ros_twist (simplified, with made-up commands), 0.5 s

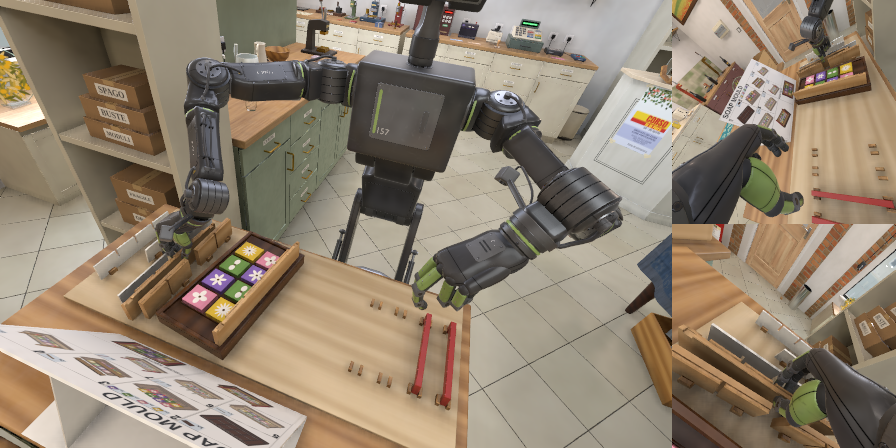R 503 -419 60, 0 0 -100, -5 -100 0, 7, tips 15 36 123, 24 58 125, 6 58 124, -10 40 63, -21 39 57. L 557 155 250, 0 0 -100, -47 88 0, 60, tips 15 -9 125, 24 -84 125, 6 -84 126, -10 -40 66, -21 -39 59. Base. Camera 926 52 647, -75 -18 -64, -31 95 10

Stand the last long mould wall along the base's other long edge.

right_twist: {linear: {x: -0.001, y: 0.000, z: 0.090}, angular: {x: 0.00, y: 0.00, z: 0.04}}
right_gripper: {position: 0.000}
right_thumb: {thumb_x: 0.000, thumb_y: 0.000, thumb_z: 0.000}
right_index: {index_x: -0.002, index_y: -0.004, index_z: 0.000}
right_middle: {middle_x: 0.000, middle_y: -0.003, middle_z: -0.001}
right_ring: {ring_x: 0.000, ring_y: 0.000, ring_z: -0.010}
right_little: {little_x: -0.001, little_y: 0.001, little_z: -0.006}
left_twist: {linear: {x: 0.000, y: 0.000, z: 0.000}, angular: {x: 0.00, y: 0.00, z: 0.00}}
left_gripper: {position: 0.061}
left_thumb: {thumb_x: 0.000, thumb_y: 0.000, thumb_z: 0.000}
left_index: {index_x: 0.000, index_y: 0.000, index_z: 0.000}
left_middle: {middle_x: 0.000, middle_y: 0.000, middle_z: 0.000}
left_ring: {ring_x: 0.000, ring_y: 0.000, ring_z: 0.000}
left_little: {little_x: 0.000, little_y: 0.000, little_z: 0.000}
cmd_vel: {linear: {x: 0.000, y: 0.000}, angular: {z: 0.000}}
